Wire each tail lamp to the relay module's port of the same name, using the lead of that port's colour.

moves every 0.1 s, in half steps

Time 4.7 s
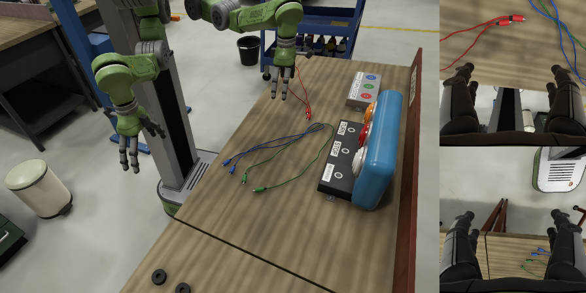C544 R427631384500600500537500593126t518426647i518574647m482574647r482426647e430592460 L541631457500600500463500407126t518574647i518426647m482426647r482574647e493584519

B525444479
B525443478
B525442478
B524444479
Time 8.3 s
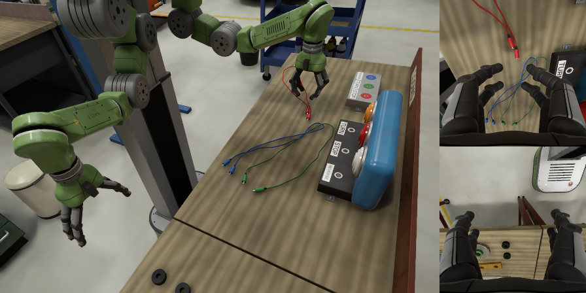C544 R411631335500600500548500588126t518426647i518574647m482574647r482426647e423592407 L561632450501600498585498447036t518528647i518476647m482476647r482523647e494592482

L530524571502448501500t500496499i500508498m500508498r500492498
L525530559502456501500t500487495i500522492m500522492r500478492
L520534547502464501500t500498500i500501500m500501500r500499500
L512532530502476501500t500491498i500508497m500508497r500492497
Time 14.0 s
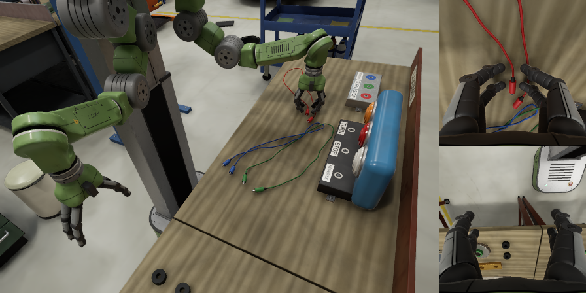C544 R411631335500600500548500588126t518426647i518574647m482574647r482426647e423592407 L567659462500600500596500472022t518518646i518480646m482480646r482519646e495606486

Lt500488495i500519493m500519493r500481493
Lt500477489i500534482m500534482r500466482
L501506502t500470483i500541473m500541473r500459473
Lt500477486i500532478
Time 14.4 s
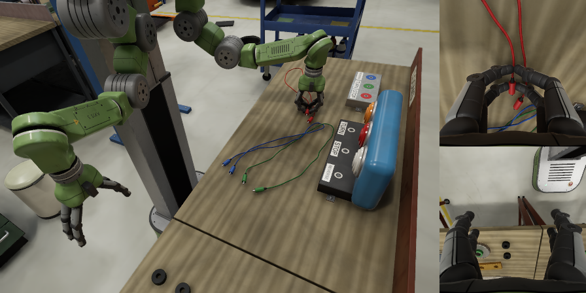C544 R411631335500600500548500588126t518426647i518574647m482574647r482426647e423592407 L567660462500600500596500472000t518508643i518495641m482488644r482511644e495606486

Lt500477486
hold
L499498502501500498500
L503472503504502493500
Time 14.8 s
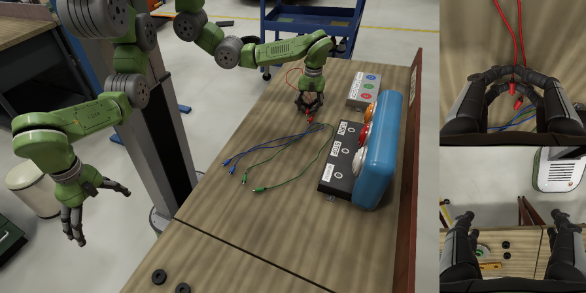C544 R411631335500600500548500588126t518426647i518574647m482574647r482426647e423592407 L567660462500600500596500472000t518507643i518495642m482488644r482511644e494606486

L510440501509506484500
L516422500516512471500
L523420500522518465500
L529430502527522462500
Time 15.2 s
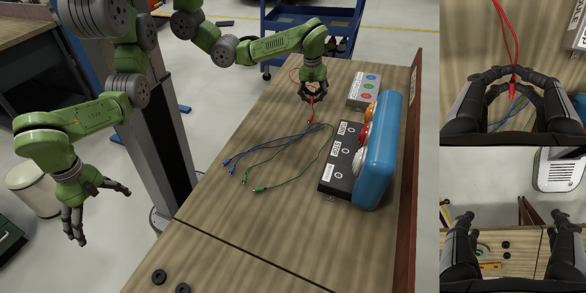C544 R411631335500600500548500588126t518426647i518574647m482574647r482426647e423592407 L571646462519598509592485463000t519507643i518495641m482488644r482511644e491604485

L535442501530522460500
L537458502530522460500
L539466502530522460500
L538472504531522463500
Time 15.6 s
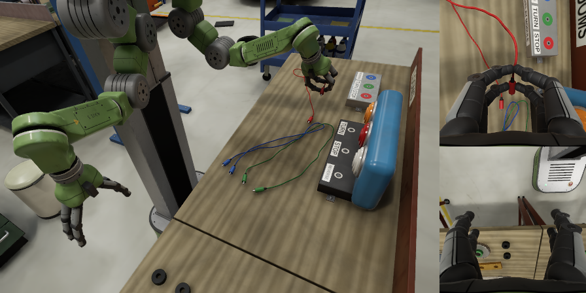C544 R411631335500600500548500588126t518426647i518574647m482574647r482426647e423592407 L580635463548584523578471444000t519508643i518495641m482488644r482511644e486606485

L538474504531520463500
L538480504531522463500
L538484504531522463500
L540488505531522463500
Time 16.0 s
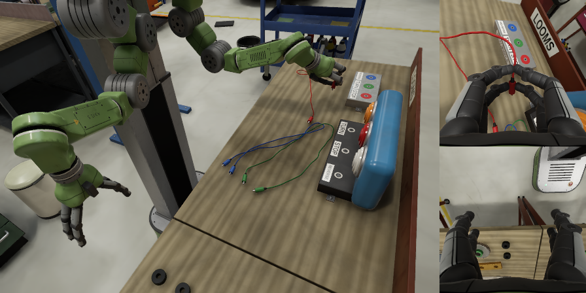C544 R411631335500600500548500588126t518426647i518574647m482574647r482426647e423592407 L590630463573562531559468426000t519508643i518495641m482488644r482511644e482610486

L543492504533524463500
L544496506533524463500
L545500508530524465500
L548504507530524467500
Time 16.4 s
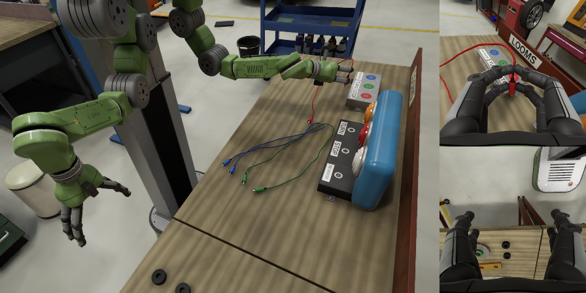C544 R411631335500600500548500588126t518426647i518574647m482574647r482426647e423592407 L600628464590533528537474411000t519508643i518495641m482488644r482511644e479614488

L548508507529524469500
L549516510528526473500i500531479
L551524510529526477500
L549530510525524484500
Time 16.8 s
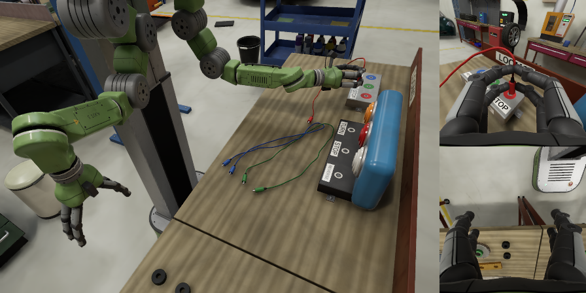C544 R411631335500600500548500588126t518426647i518574647m482574647r482426647e423592407 L611630464598509515516489402000t519508643i518496642m482488644r482511644e480618489

L545534508519520491500i500531478m500539474
L533532507511514497500r500462474
L521526506506508502500
L511514505t500476485
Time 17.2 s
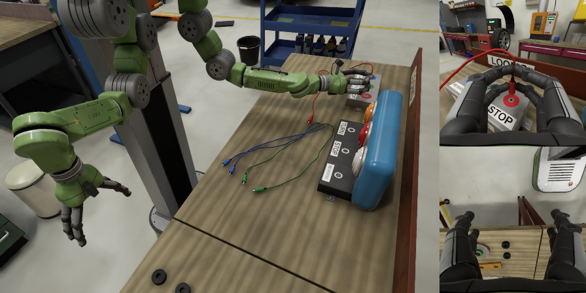C544 R411631335500600500548500588126t518426647i518574647m482574647r482426647e423592407 L619637465600505505505499400000t519508643i518496642m482488644r482511644e485619488

hold
hold
hold
L497500503502500501500
hold
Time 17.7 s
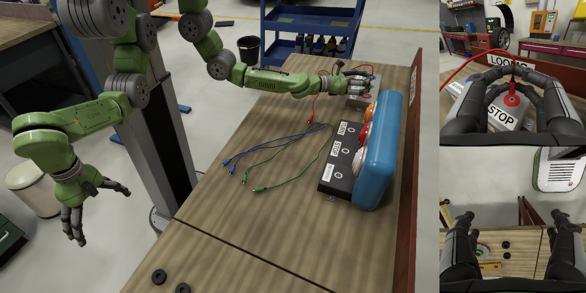C544 R411631335500600500548500588126t518426647i518574647m482574647r482426647e423592407 L619638465600505504504500400000t519508643i518496642m482488644r482511644e486619488

L499498502500500500500
hold
L499500502
L501506502498500499500
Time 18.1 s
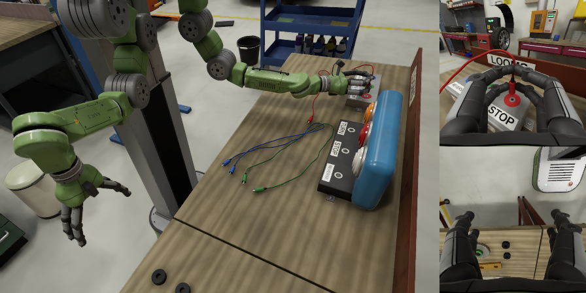C544 R411631335500600500548500588126t518426647i518574647m482574647r482426647e423592407 L620638465600505504504500400000t519508643i518496642m482488644r482511644e486619488

L504512501
L504516501
L502516501
L499512502
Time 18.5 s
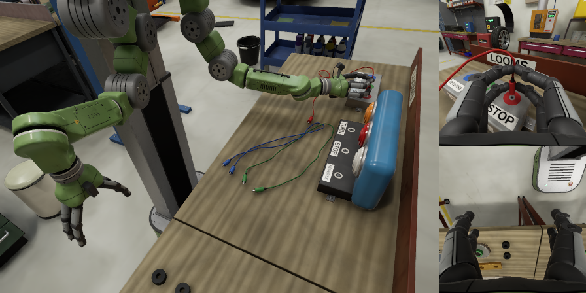C544 R411631335500600500548500588126t518426647i518574647m482574647r482426647e423592407 L621641465600505504504499400000t519508643i518496642m482488644r482511644e487620488

L499506502
L498508501
L498510501
L498510501
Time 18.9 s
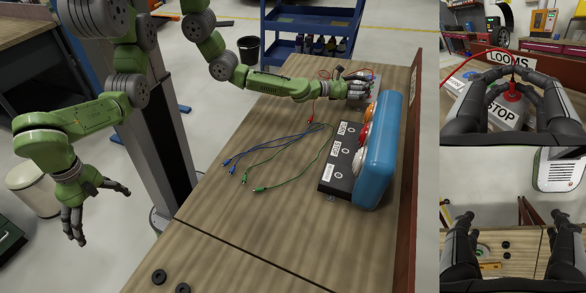C544 R411631335500600500548500588126t518426647i518574647m482574647r482426647e423592407 L621643465600505504504499400000t519508643i518496642m482488644r482511644e488620488

L498514501
L498520501499500502500m500539474
L495524503499500504500
L495526503r500461474
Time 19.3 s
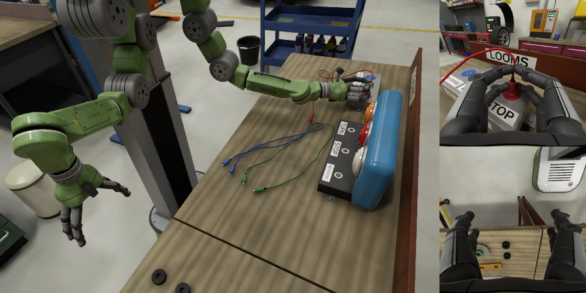C544 R411631335500600500548500588126t518426647i518574647m482574647r482426647e423592407 L621645465600505504504499400000t519508643i518496642m482489644r482511644e489620487

L495528503
L495532503
L497536503500500506500m500540473
L497536503
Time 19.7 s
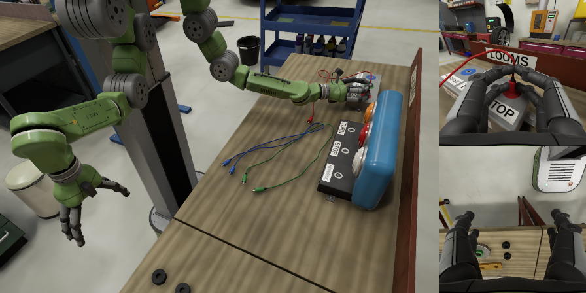C544 R410631335500600500548500588126t518426647i518574647m482574647r482426647e423592407 L621645465600504504504498400000t519508643i518496641m482489644r482511644e490620487

hold
Lr500461473
hold
L495534503t500477486i500529480m500538475r500462475
L495526503501500504500t500478487i500528482m500537477r500464477
L497516503501500502500t500479488i500527483m500536478r500465478
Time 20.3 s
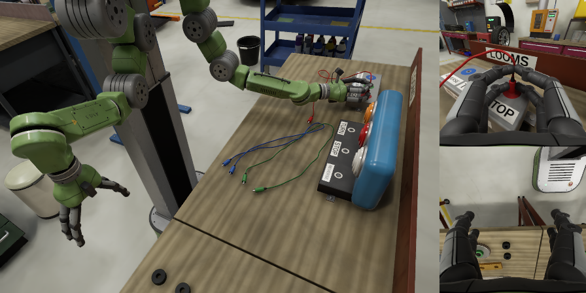C544 R410631335500600500548500588126t518426647i518574647m482574647r482426647e423592407 L621645465600504504505498400000t519508644i518496642m482489645r482511644e489620487

L497506503501500498500i500526484m500535479r500466479
L499500502501500496500t500480489i500525485m500534480r500466480
L499496502501500496500i500523485m500533481r500467481
L499494502t500481490i500522486m500531482r500469482
